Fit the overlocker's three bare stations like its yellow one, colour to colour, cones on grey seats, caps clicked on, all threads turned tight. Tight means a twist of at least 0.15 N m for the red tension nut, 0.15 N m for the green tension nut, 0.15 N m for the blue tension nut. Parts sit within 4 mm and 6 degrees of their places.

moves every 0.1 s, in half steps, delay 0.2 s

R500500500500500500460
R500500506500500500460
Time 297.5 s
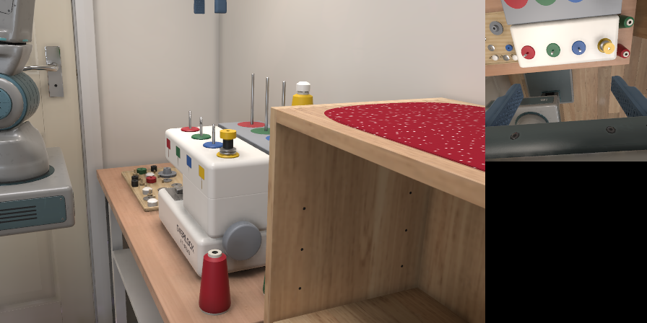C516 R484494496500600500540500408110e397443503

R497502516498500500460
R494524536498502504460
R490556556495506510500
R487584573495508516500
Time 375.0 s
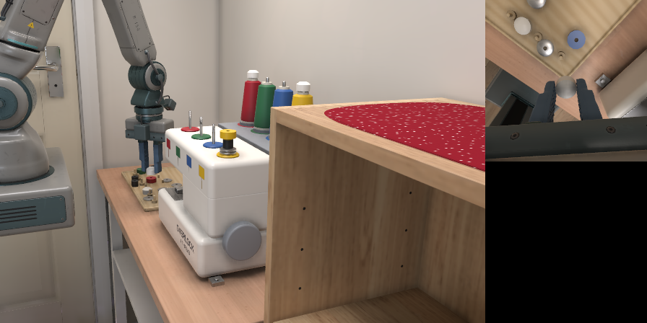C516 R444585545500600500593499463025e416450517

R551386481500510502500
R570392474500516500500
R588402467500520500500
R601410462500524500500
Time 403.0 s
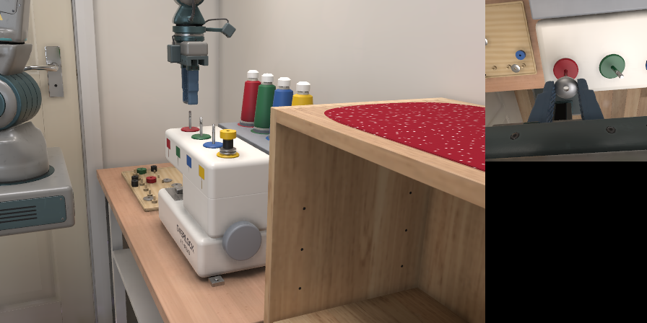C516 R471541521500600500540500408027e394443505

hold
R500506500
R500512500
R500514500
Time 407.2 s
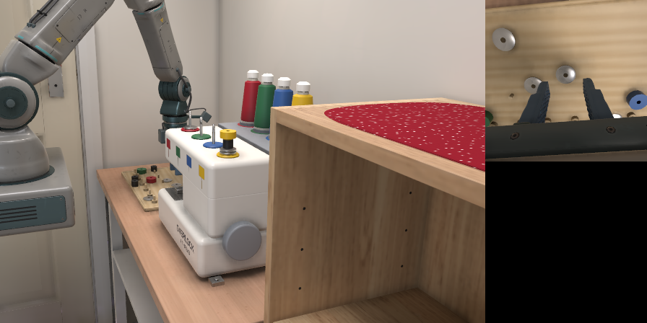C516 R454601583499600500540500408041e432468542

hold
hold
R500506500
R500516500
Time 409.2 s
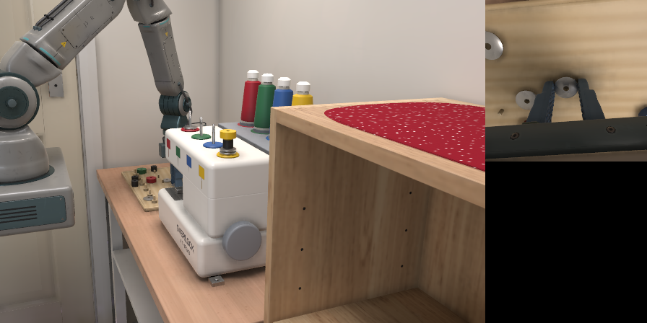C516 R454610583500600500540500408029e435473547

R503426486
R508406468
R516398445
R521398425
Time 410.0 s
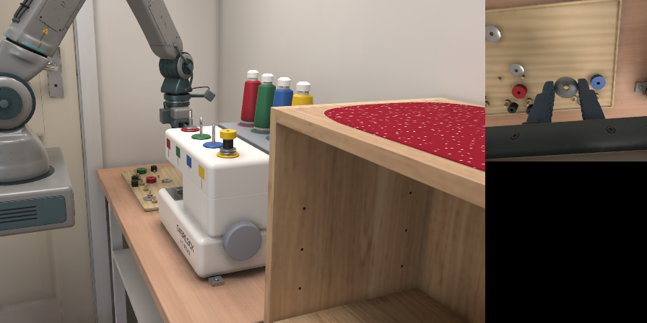C516 R458581569500600500540500408029e423455525

R526406407
R524406405
R526406405
R526408405
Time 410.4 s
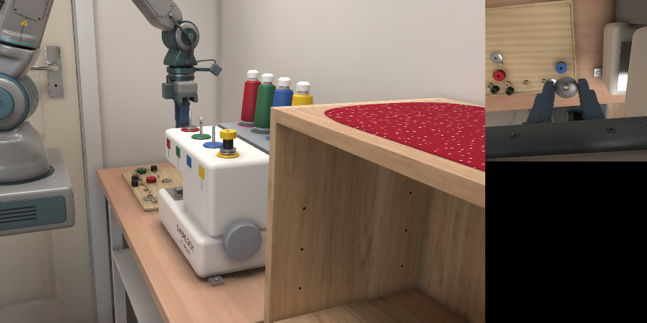C516 R463562551500600500540500408029e409447511

R526412407
R523432415
R519466427
R513498451
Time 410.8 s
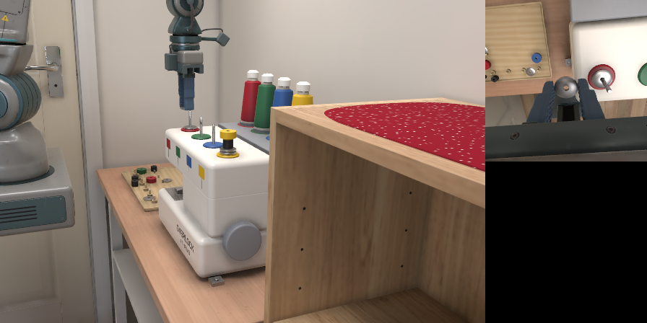C516 R468544532500600500540501408029e395443506

R508518474
R502520494
hold
hold
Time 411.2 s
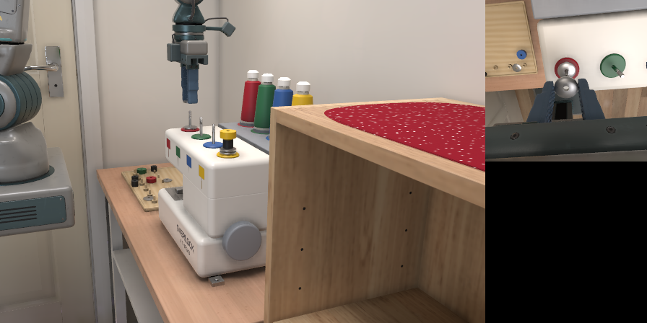C516 R471542521500600500540500408029e395443504

hold
R500506500
R500510500
R500514500
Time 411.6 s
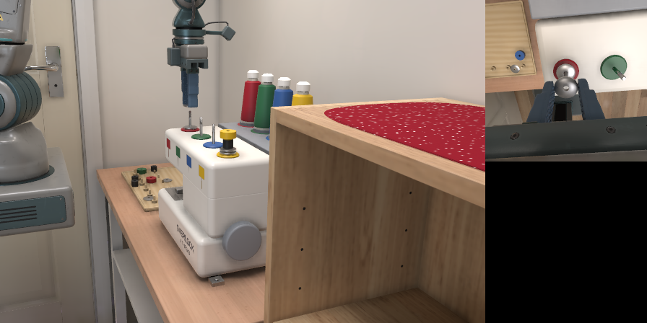C516 R471542521500600500540500408029e395443505

R500518500
R500530500
R500542500
R500542500
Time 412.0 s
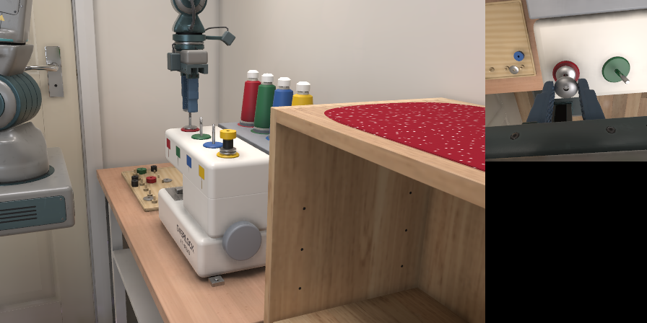C516 R471546521500600500540500408029e396443504

R500534500
R500518500
hold
hold
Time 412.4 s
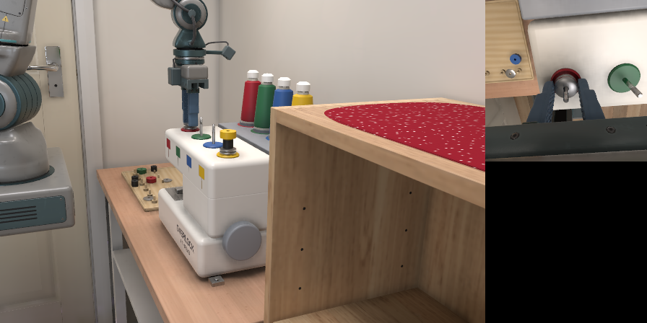C516 R471553521500600500540500408029e401444504

R500502500500500500512
hold
hold
hold
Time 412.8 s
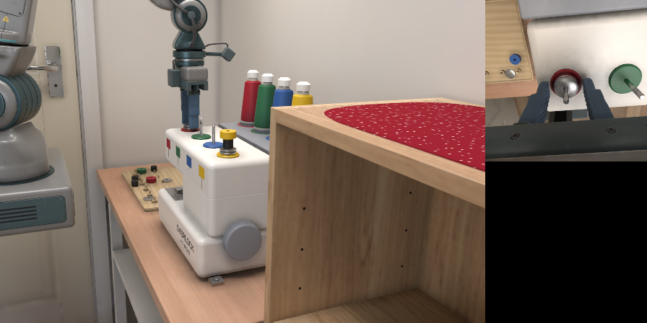C516 R471554521500600500540500408041e401444504

R500496500
R500484500
R500468500
R498444506
R493432518500500500489
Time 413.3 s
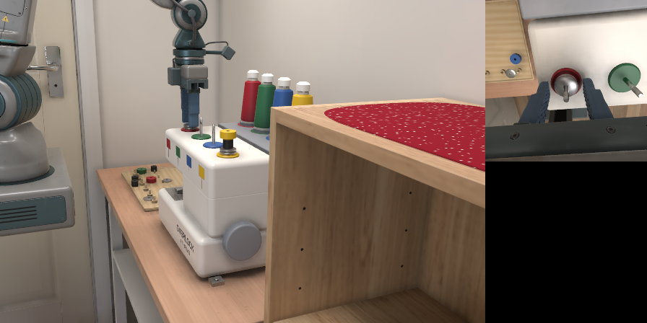C516 R471552521500600500540500408041e401444504

R479458555
R464502588
R455540609
R451556609
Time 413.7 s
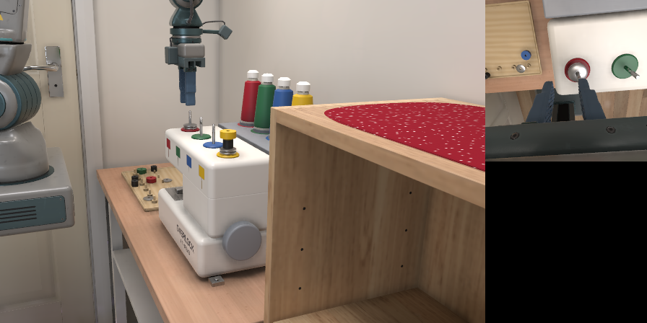C516 R468542528500600500540500408030e394443505

R447566605
R444572599
R438576592e547512525
R434578586
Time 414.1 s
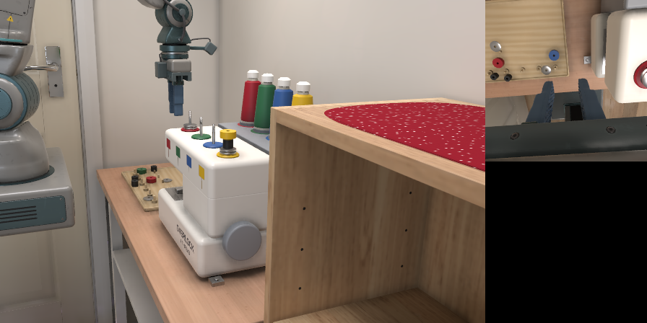C516 R458554549500600499540500408030e398444509

R431582578
R427584572
R424588567
R424588563
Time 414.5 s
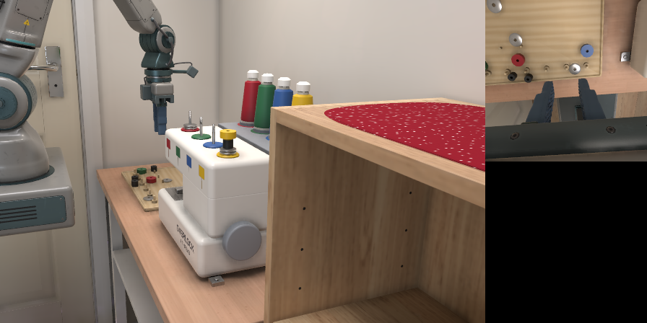C516 R445570566500600499540499408030e407447516

R428590558
R437590550
R454584535
R471574522
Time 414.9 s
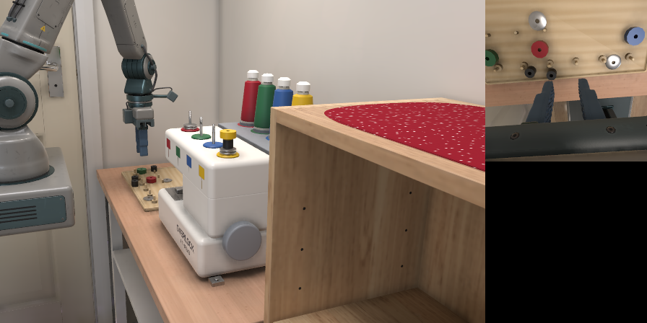C516 R430587578500600499540499408030e415453531

R485552509
R496534504
R500514500
hold
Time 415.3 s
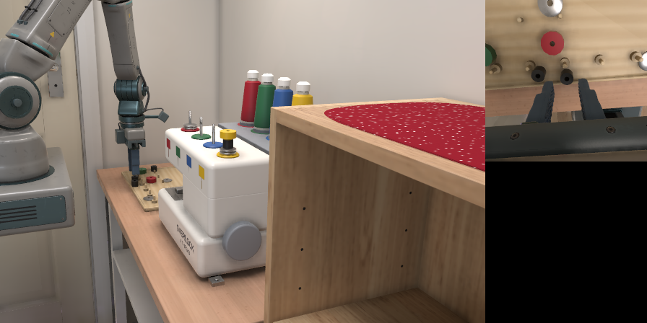C516 R425601582500600499540500408030e418461546

R500500500
R500500500
hold
R500502498
R500510498
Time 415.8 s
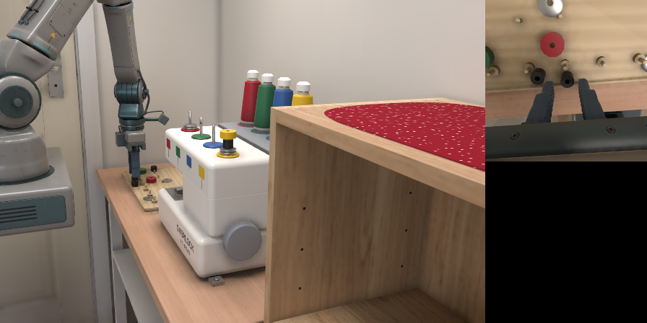C516 R425602582500600500540500408030e418462548

R500520498
R500528498
R502528500
R500522500
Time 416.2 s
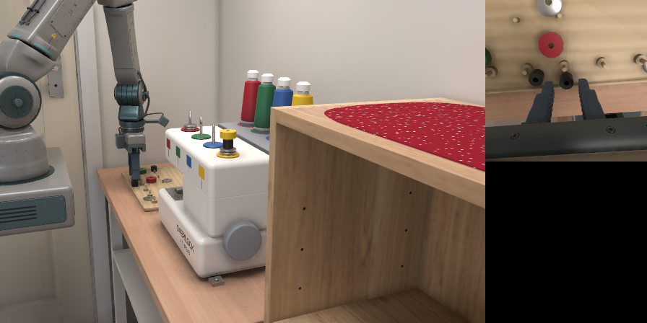C516 R425604582500600500540500408030e419464549

R500514500
hold
hold
hold
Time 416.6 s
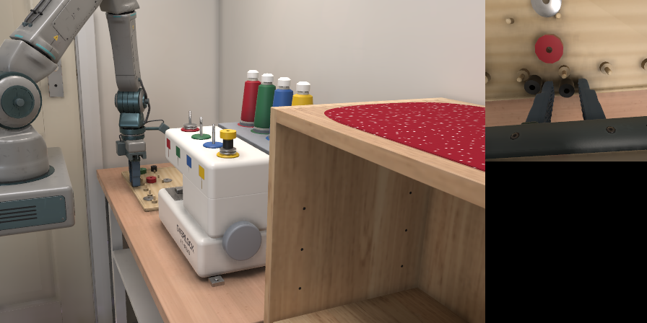C516 R425608582500600500540500408030e420467553

R500500500500500500470
hold
hold
hold
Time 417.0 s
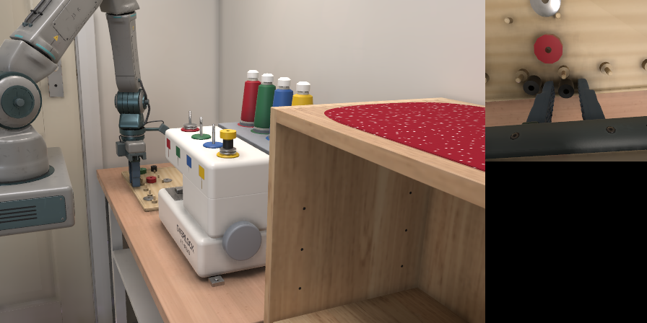C516 R425609581500600500540500408018e420467553

R500496500
R500484500
R502464496
R511438483
R526418468
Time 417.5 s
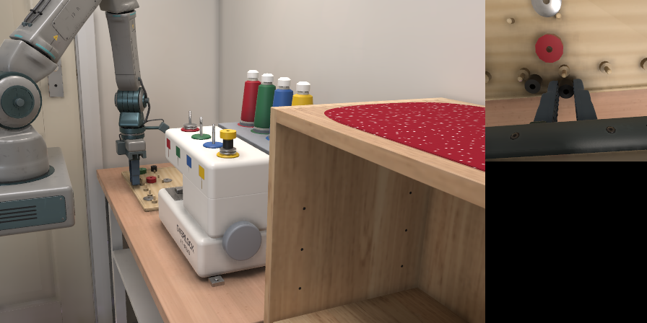C516 R425607582500600500540500408018e419466553

R544408443
R557408423
R566410414
R566412414
